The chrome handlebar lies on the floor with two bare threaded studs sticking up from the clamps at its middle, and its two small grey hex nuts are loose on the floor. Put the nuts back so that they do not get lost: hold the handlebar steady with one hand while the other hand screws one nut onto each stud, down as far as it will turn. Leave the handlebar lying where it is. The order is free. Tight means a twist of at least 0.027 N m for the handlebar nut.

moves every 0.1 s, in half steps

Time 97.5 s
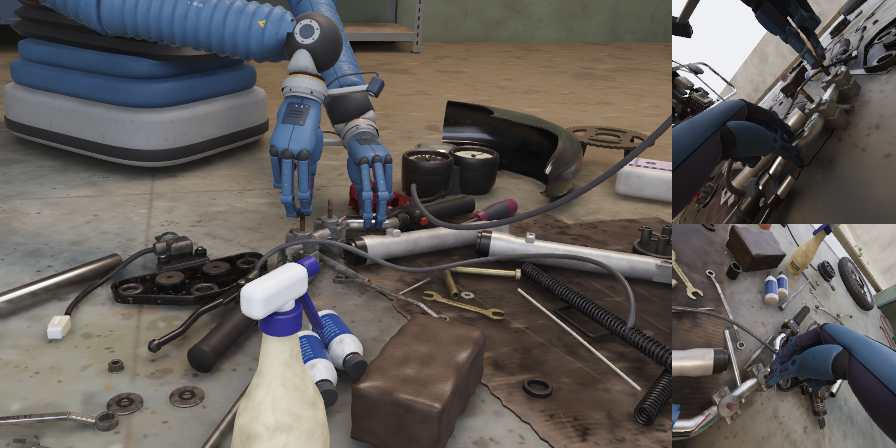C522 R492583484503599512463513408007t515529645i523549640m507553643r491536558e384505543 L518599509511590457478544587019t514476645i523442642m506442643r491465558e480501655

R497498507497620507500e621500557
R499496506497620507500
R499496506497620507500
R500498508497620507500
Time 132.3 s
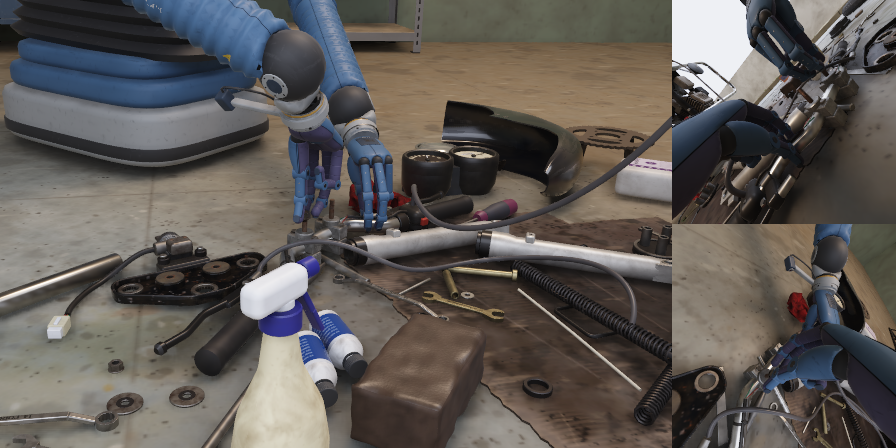C522 R492585483495600492533509594023t515522644i524560642m506561642r491531571e390468497 L518599509511590457478544587019t514475645i523441643m506442643r491465558e480501654

R496496501502380500500e605488522
R498494500502414502500
R500494498500462502500
hold
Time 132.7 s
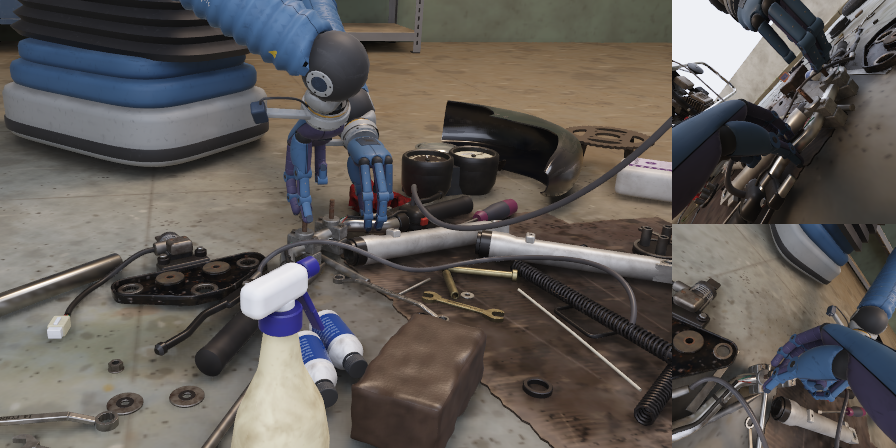C522 R492585483501600493474507596023t515522644i524560642m506561642r491531571e404466499 L518599509511590457478544587019t514475645i523441643m506442643r491465558e480501654

hold
R500494500 L498496500
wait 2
L500496502
hold
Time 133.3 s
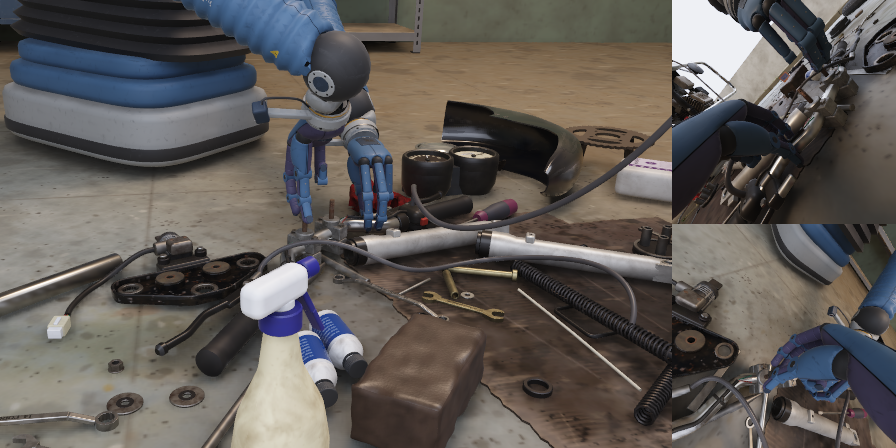C522 R492585483501600492473507596023t515522644i524560642m506561642r491531571e404466499 L518599509511590457478544587019t515475645i523441643m506442643r491465558e480501654

hold
hold
R500496500500502500500t500503500i500497500m500497500
R500496500500506500500t500505500i500494500m500494500
R498496502498510500500t500505500 L498496500
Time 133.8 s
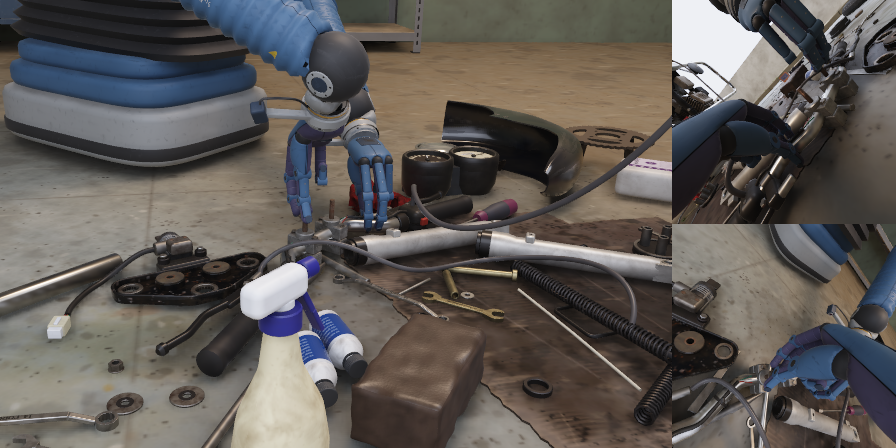C522 R492585483500600492476507597016t515525644i524556643m506557643r491531571e404466499 L518599509511590457478544587019t515475645i523441643m506442643r491465558e480501654

R498494502498518500500t500505500i500494500m500494500
R500496502498534500500t500502500i500499499m500499499
R500496500498552500500t500507500i499498498m500498498r500500498
R500498500498580500500t501513500i499496498m500496497r500500496e448514495
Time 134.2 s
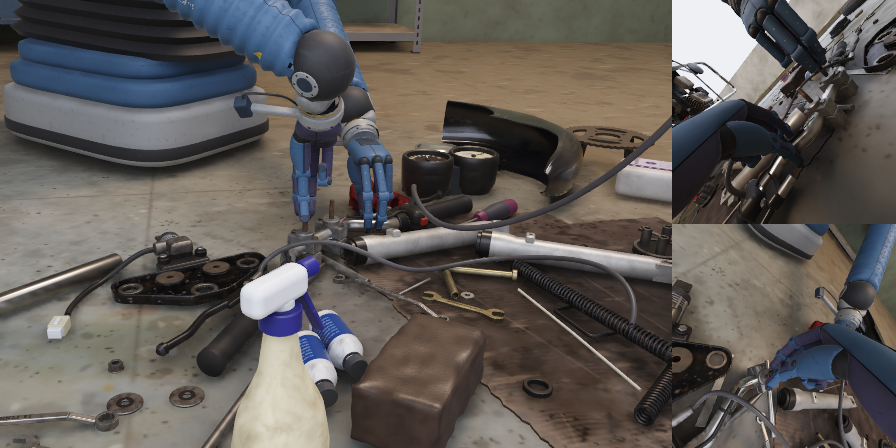C522 R492584483497600491507509599011t514527644i523553641m506554641r491531569e399467499 L518599509511590457478544587019t515475645i523441643m506442643r491465558e480501654

R500498500498604500500t502517500i499494498m500494497
R498496500498610502500r500500496
R498496500498604500500t502515499i498493498m500493498r500501496e426508492
R500496502498594500500i498493497
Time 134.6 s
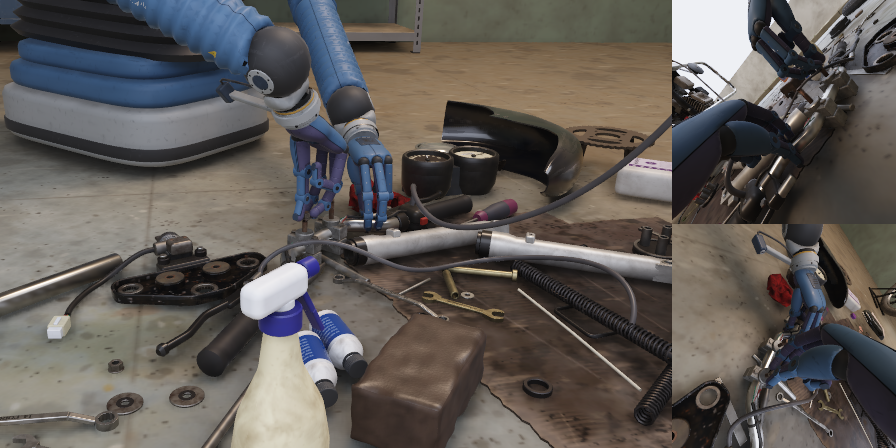C522 R492584483489599495574511566008t514530645i524552642m506554642r491532564e382469496 L518599509511590457477544587019t515475645i523441643m506442643r491465558e480501654

R500498502498584500500r500501497 L500496502
R498498502498578500500t503514499r500501497
R498498500498574500500e459526517
R498498500496570501500r500501497e461538529
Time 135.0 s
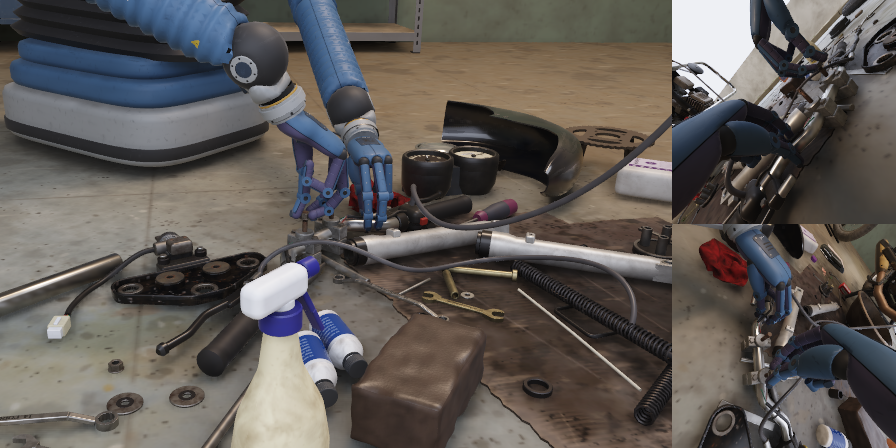C522 R492584483487599501598513516008t515530645i524553642m506553642r491533561e372470496 L518599509511590457478544587019t515475645i523441643m506442643r491465558e480501655

R498498500496568501500 L500496500
R498498500496566501500i498492497r500501498
R498498500498570500500r500502499
R498498500498576502500
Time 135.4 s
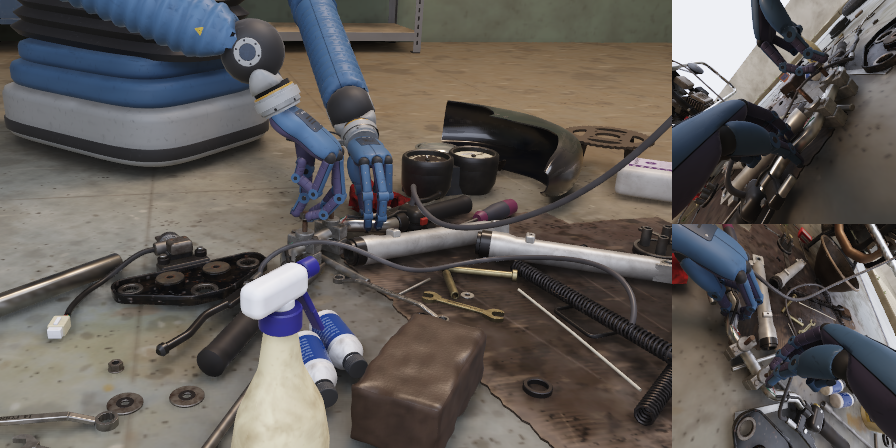C522 R492584483488599506593513466008t515530645i524553642m506553642r491535558e365477502 L518599509511590457478544587019t515475645i523441643m506442643r491465558e481501655

R498498500497580503500
R498498500497592503500
R498500500497606503500
R496498501495614503500e546568588
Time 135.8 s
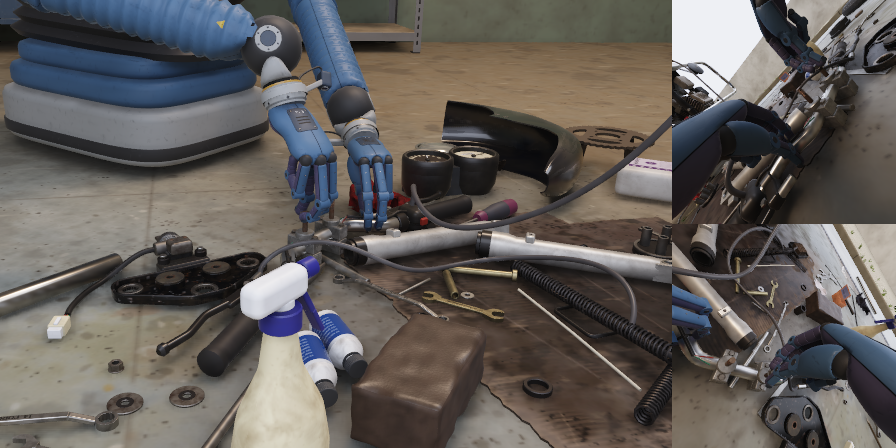C522 R492584483493599512548514413008t516530645i524553642m506553642r491536558e366491518 L518599509511590457478544587019t515475645i523441643m506442643r491465558e481501654

R496498501495618505500
R496498501495620505500e584548584
R496498501495620505500
R496498501495620505500t500514499i498491496m499495497e606524571
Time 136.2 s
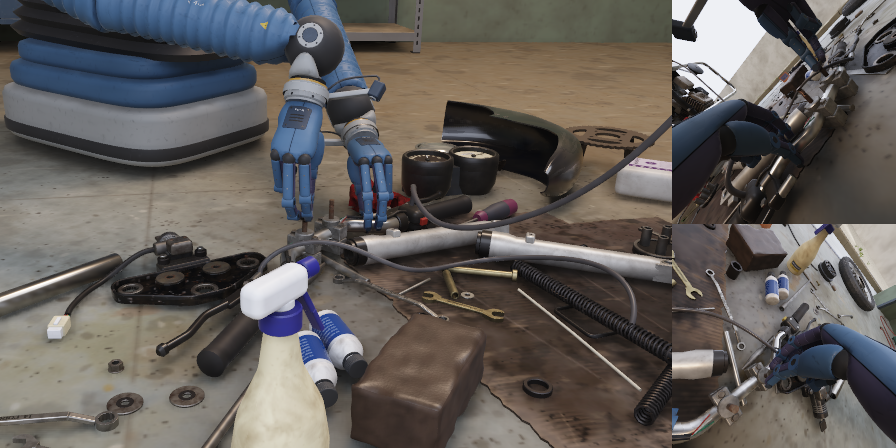C522 R492584483502599513463513408008t516529644i524552642m506552642r491536558e381501535 L518599509511590457478544587019t515475645i523441643m506442643r491465558e480501654

R497498503495620505500
R498498502495620505500i498492497m500497498
R497498503497620505500e614490544
R499496504497618505500
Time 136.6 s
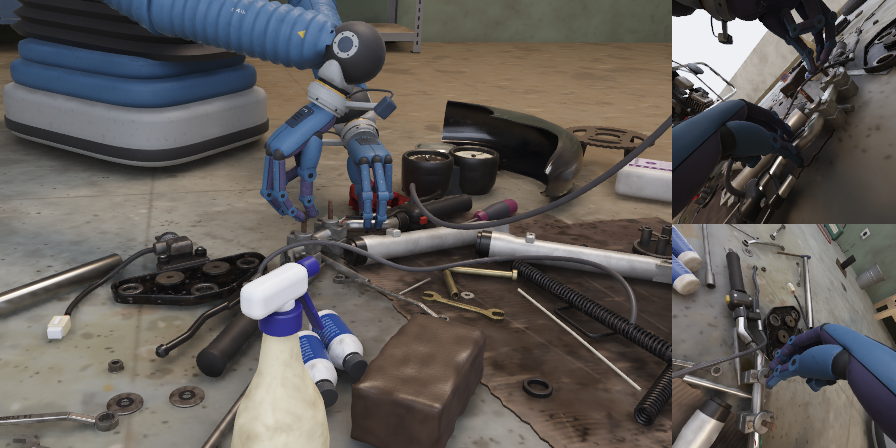C522 R492585483508599506405510471008t514529644i524551642m506552641r491536558e403502547 L518599509511590457478544587019t515475645i524441643m506442643r491465558e480501654

R498496502497616505500 Lt500477498m500511495
R499496504497584505500
R499498504498536502500t504515500
Lt501478499
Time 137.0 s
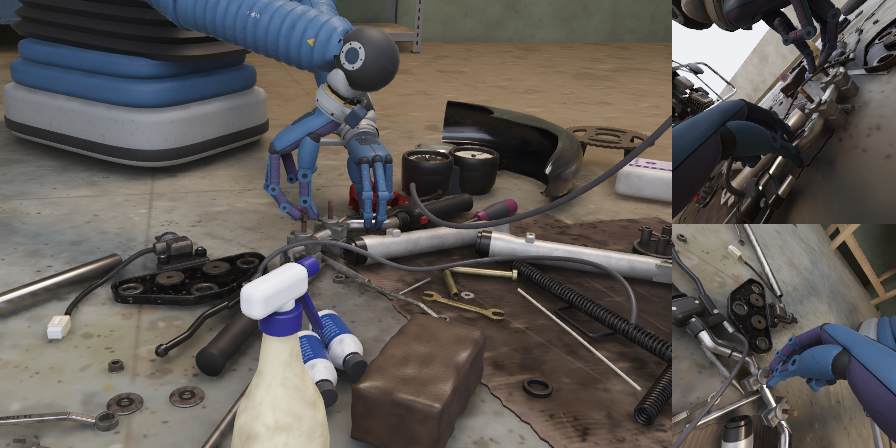C522 R492585483508600501402508519008t514529645i524552642m506552641r491536558e417499551 L518599509511590457478544587019t514475644i524441643m506442643r491465558e480501654

R500496500
Lt501479499i498513494
hold
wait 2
R498496500500496500500t501510499i499495497m500498499
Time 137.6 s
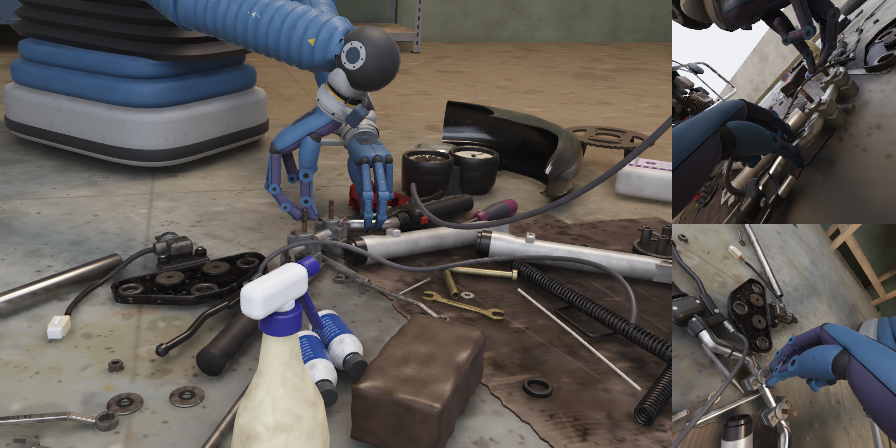C522 R492585484508600501402508518008t515529645i524552642m506552641r491536558e418499551 L518599509511590457477544587019t514475644i524441642m506442643r491465558e480501654

R498496500500490500500t500502500i500499500m500499500 Lt501478499i497514495
R500496498500468500500t500499500i500501500m500501500
R500496498500442500500e461508482
R497496497502414498500t500500501i500501500m500502500
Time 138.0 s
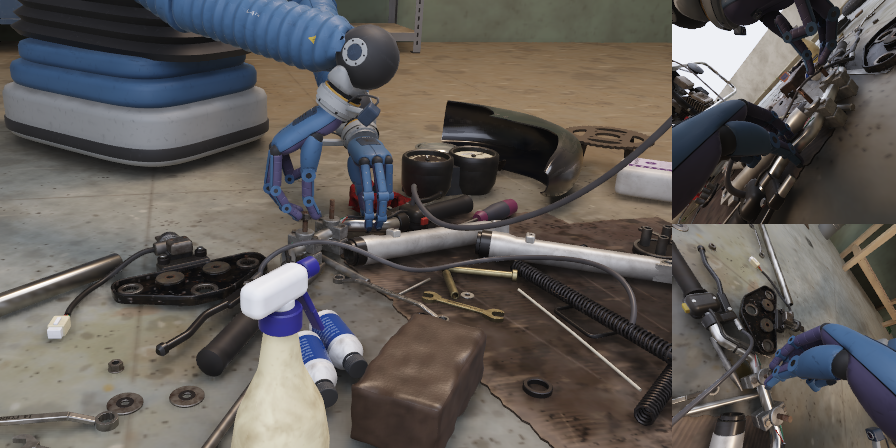C522 R492585483507600503400508495011t516526645i524553642m506553641r491536558e413500549 L518599509511590457478544587019t514475645i523441642m506442643r491465558e480501654

R500498498503392497500t499500500i500502500m500502500 Lt502477498
R500498500503380497500t499498500i500504500m500504500e401512461
R502496500503378495500t499497500i500504500m500504500
R502496500503380495500e394492440 L498496500
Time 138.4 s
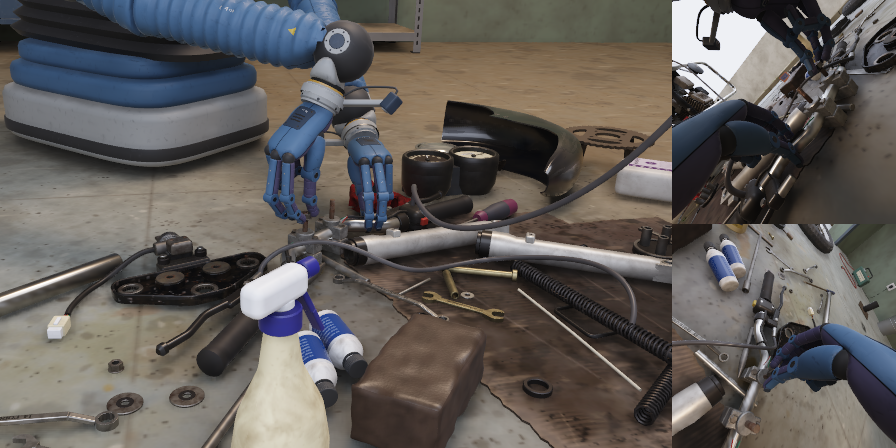C522 R492585483503599511437510423018t515524645i524556642m506557641r491536558e392503541 L518599509511590457478544587019t514475644i523441643m506442643r491465558e480501654

R502494502503380495500 Lt501478499
R500494502503378495500i500503500m500502500r500498504
R502494502503378495500t500500499r500497508e417458422 Lt501480499
R502494500503378495500r500496508
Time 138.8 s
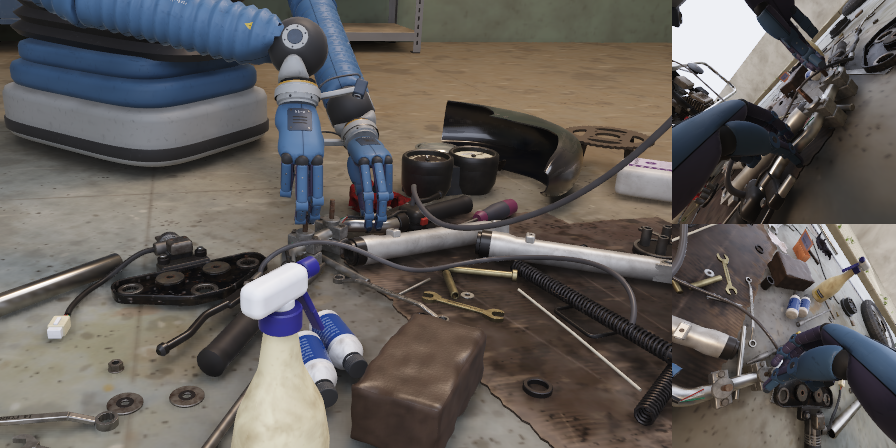C522 R492585484494599512520513403022t515523645i524559642m506559641r491533562e373497527 L518599509511590457478544587019t514475644i523441643m506442643r491465558e480501654

R502494500505382495500r500499507
R500496502505392495500m500501501r500499504e469436417
R500494500505402495500r500500503
R500492500503410497500 L500496502
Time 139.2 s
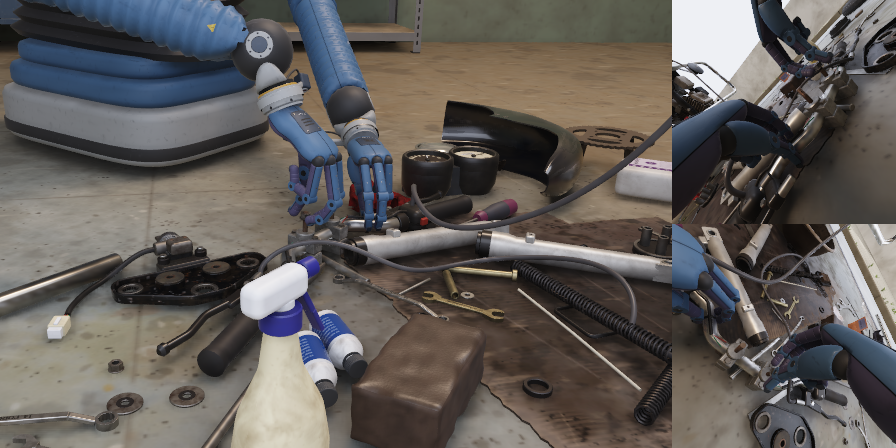C522 R492585484488599507584514447022t515523644i524560642m506560642r491531569e365484509 L518599509511590457477544587019t514475644i523441643m506442643r491465558e480501654

R500492500503422497500
R502492500505430497500e529442446 Li499513494
R500494500505434497500e535448453
R502492500503434497500
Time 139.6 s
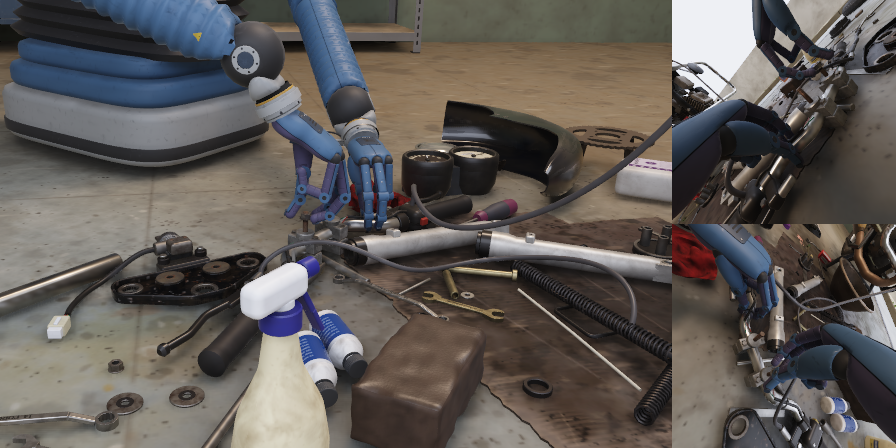C522 R491585483487599501599514499022t515523644i524560642m506560642r491532570e369471497 L518599509511590457478544587019t514475644i523441642m506442643r491465558e480501654

R500494502503434497500 L498496500
R502492500503434497500
R502492500503430497500 Lt501478499i498514495
R501494504502422498500
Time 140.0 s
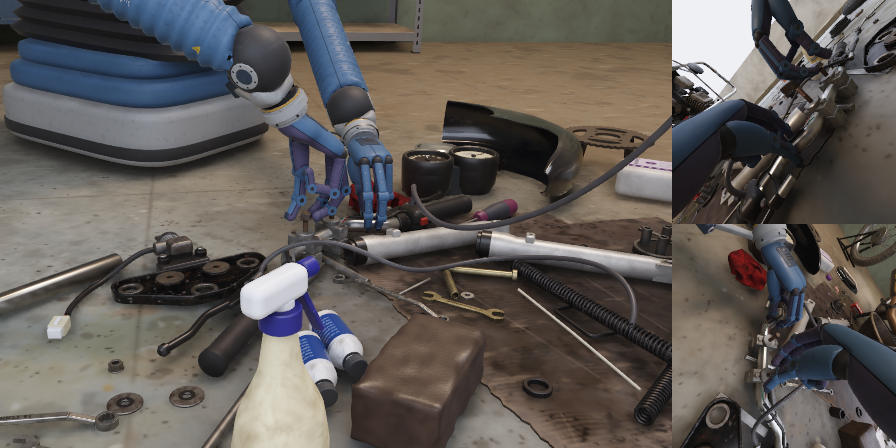C522 R491585483488599497588512547022t515523644i524560642m506560642r491532570e375469496 L518599509511590457477544587019t514475644i524441642m506442643r491465558e480501654

R500494502502414498500
R500494502502404500500
R498496500502392500500e598496517
R500494500504384499500
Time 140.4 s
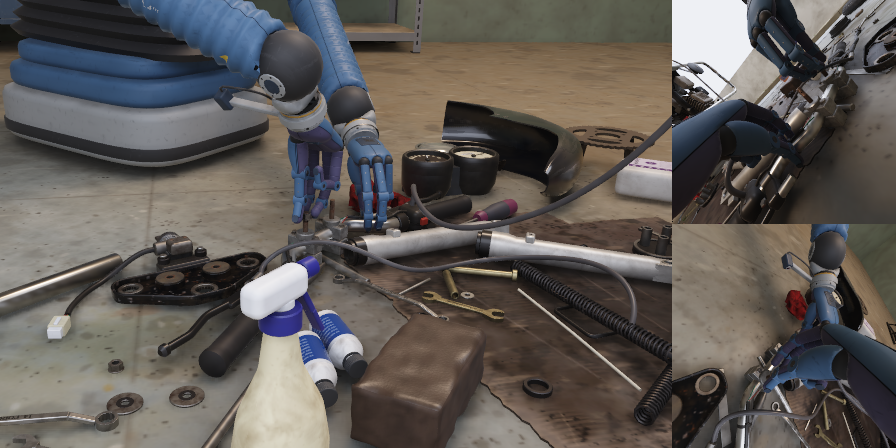C522 R491585484495600492537509593022t515523644i524560642m506560642r491532570e389469498 L518599509511590457477544587019t514475644i524441642m506442643r491465558e480501654

R500494498502380500500
R498496500502406500500e584490518
R500494500500454502500 Lt502479499
Rt499500500
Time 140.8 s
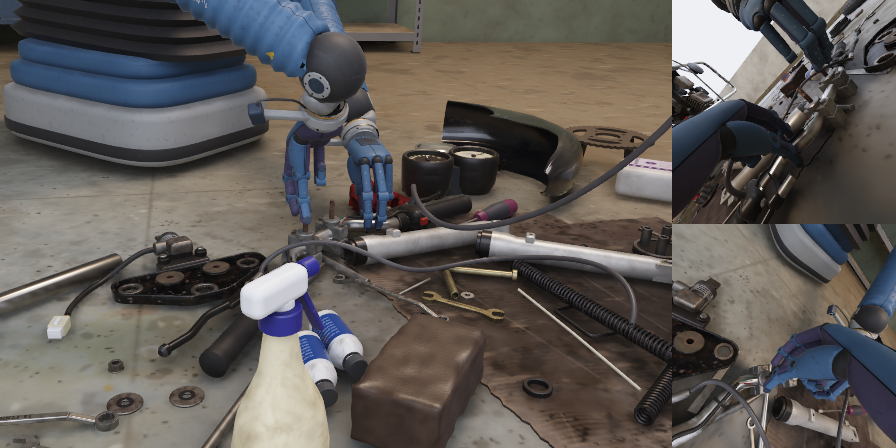C522 R492585483501600493474507596023t515523644i524560642m506560642r491532570e403467500 L518599509511590457477544587019t514475644i524441642m506442643r491465558e480501654

hold
R498496500
hold
R500496500
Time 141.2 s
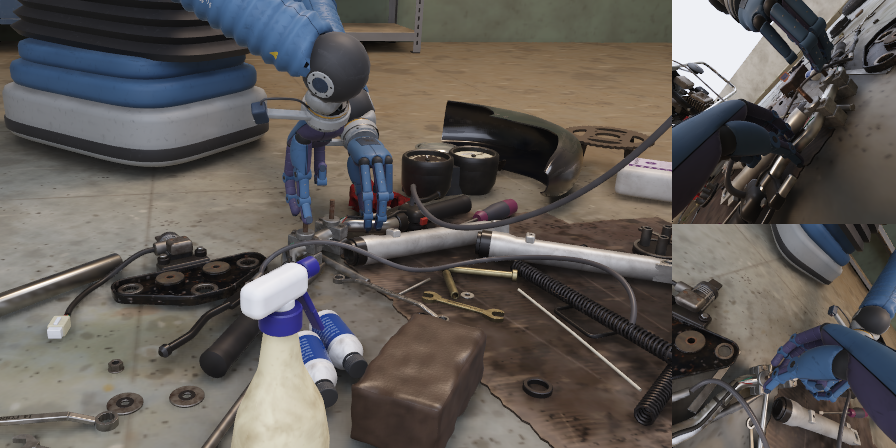C522 R492585483500600492474507596023t515522644i524560642m506560642r491532570e404467500 L518599509511590457477544587019t515475644i524441642m506442643r491465558e480501654

R500496502
hold
R498496500
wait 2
Ri500499500m500498500
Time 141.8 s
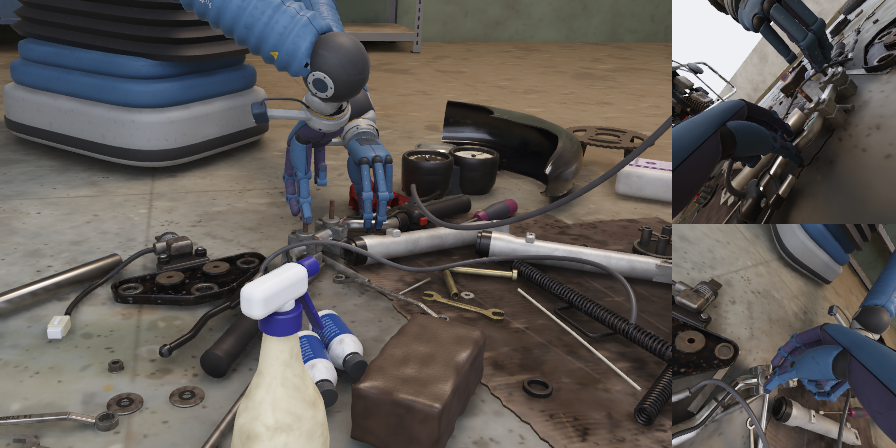C522 R492585483500600492474508596023t515522644i524560642m506560642r491532570e404467500 L518599509511590457477544587019t515475644i524441642m506442643r491465558e480501654

R500496502500504500500i500496500m500494500
R500496502500510500500
R498496500500518500500i500495500m500494499
R498496500498534500500i500495500m500496500
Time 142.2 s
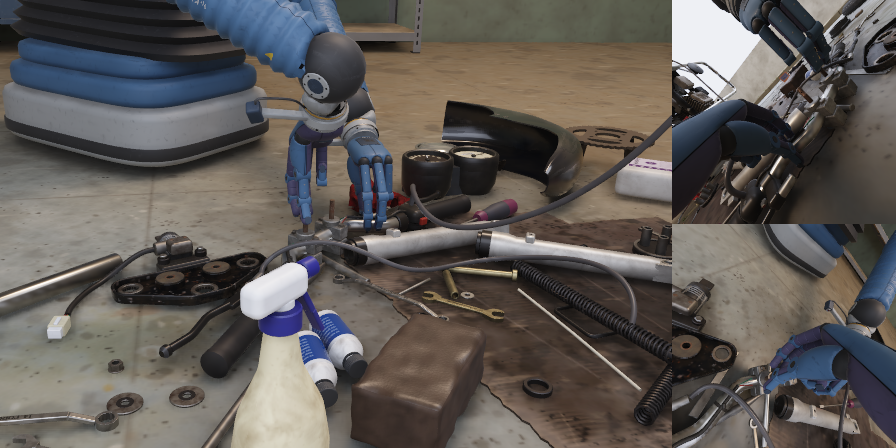C522 R492585483499600492484507598017t514522644i524555642m506553642r491532570e403467500 L518599509511590457477544587019t515475644i524441642m506442643r491465558e480501654

R500496500498554500500i500498500m500499500
R502496500496580501500t501505500i499500499m500499499e447514493
R500496500496604501500t501513500i499497498m500496497r500501497
R500496500496610501500t501518500i498494498m500492497r500500496
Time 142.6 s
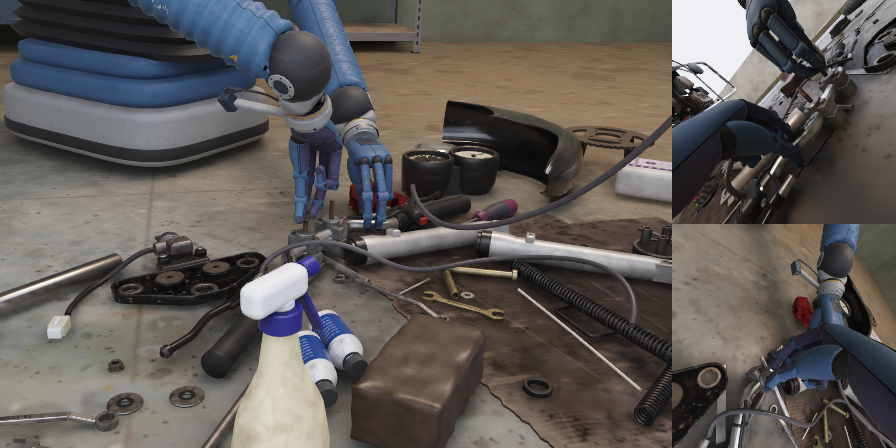C522 R491585483492599492545510588011t515527644i523552641m506553642r491532568e390469498 L518599509511590457477544587019t515475644i524441642m506442643r491465558e480501655

R500496498498604500500m500492497r500500496e427506494
R502496500498592500500i499496499m499489496r500501496
R500496500498580498500t500513499i500496499m499488495r500501496
R498498500498574498500
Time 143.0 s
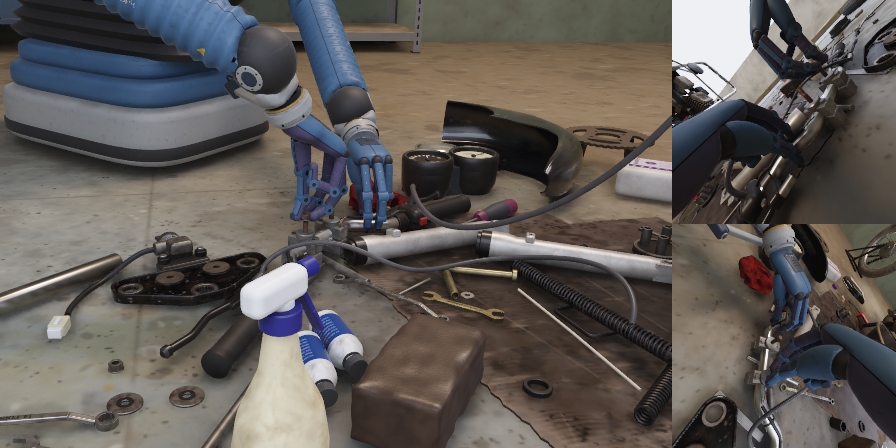C522 R492585484488599498590512543007t515529645i523548640m506553643r491533563e376469496 L518599509511590457477544587019t515475644i524441642m506442643r491465558e480501654

R498498498498570500500r500501497e466510505 L500496502
R500496498496568501500 L500496502
R498496498496566501500r500501497
R498496498496564501500
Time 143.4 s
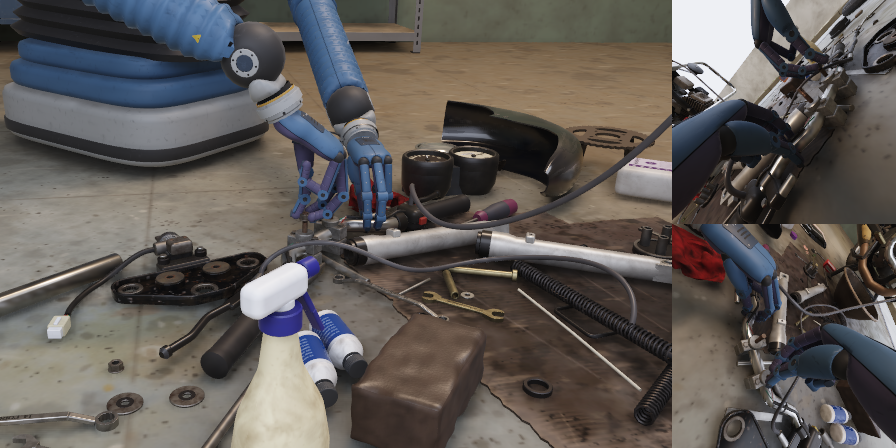C522 R492585484487599503599513494006t515530645i523548641m506554643r491534560e369471497 L518599509511590457478544587019t515475644i524441642m506442643r491465558e480501655

R496498499498568502500r500501497 Lt500479499
R498498498497574503500
R498496498497578503500
R496496499495588503500
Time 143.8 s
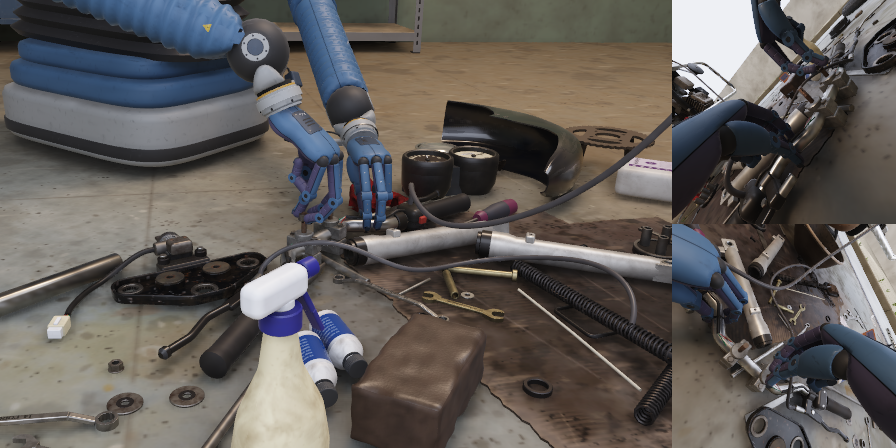C522 R492585484489599509581514443006t515530645i523549641m506554643r491535558e365480506 L517599509511590457478544587019t515475645i524441642m506442643r491465558e480501655

R496498499495602503500
R496498499495612503500e536570586
R496496499495618505500
R494498499495620505500t500510499r500501500e576552581
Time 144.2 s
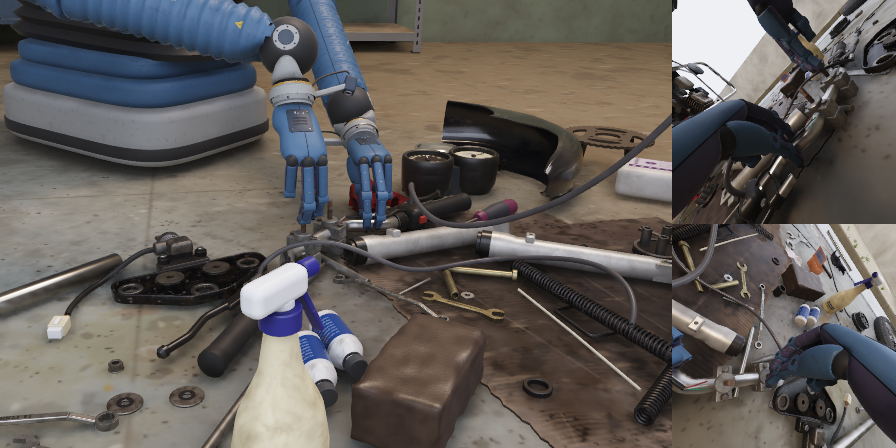C522 R492585483497599514513514402006t516530645i523549641m506554643r491535558e371494523 L518599509511590457478544587019t515475645i524441642m506442643r491465558e480501655

R494498501495620505500
R494496501495620507500
R495496503495620507500t499511500i499498499e609520568
R497496505495620507500t498510500m499490494
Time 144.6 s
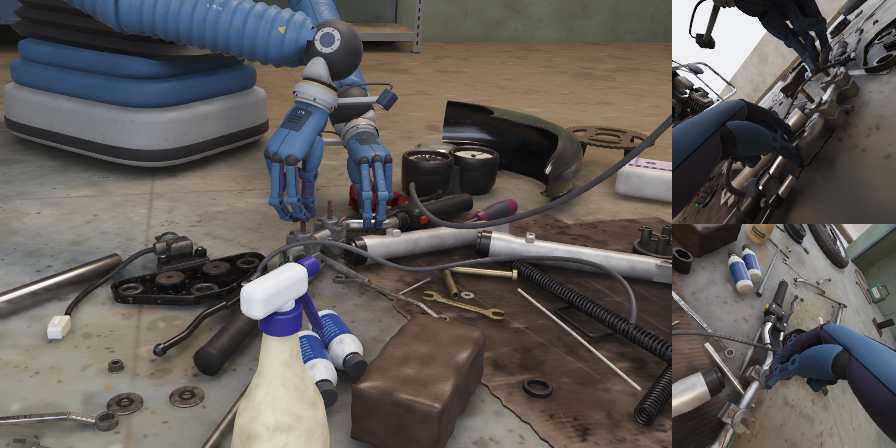C522 R492585483506599510432512428007t516528644i523548641m506552643r491536557e390502538 L518599509511590457478544587019t515475644i524441642m506442643r491465558e480501654

R497496505495620507500t498509500
R497496507497620507500t499512500e612488541
R499496506497620505500t499514500i500498499m500490495 L498496500
R500496508497598505500t499514499
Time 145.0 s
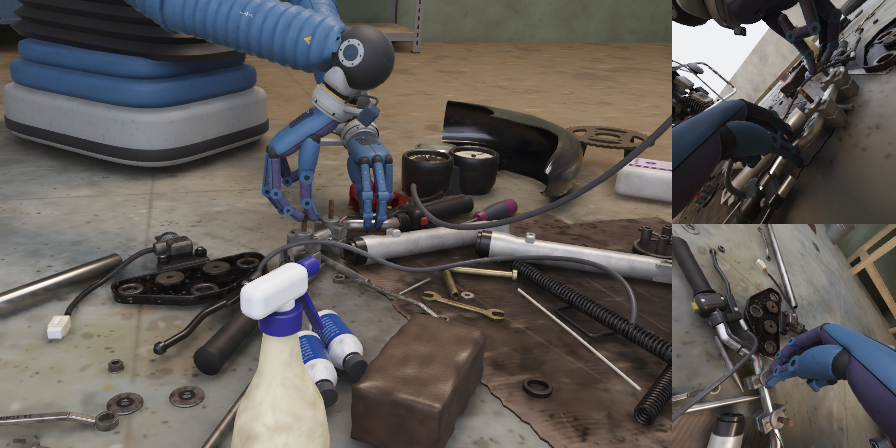C522 R491585483509600502401509506007t515529645i523548640m506552642r491536557e411500547 L518599509511590457477544587019t514476644i524441642m506442643r491465558e480501655

R500496508499550504500
Rm500489494
hold
Lt502477499m500512495
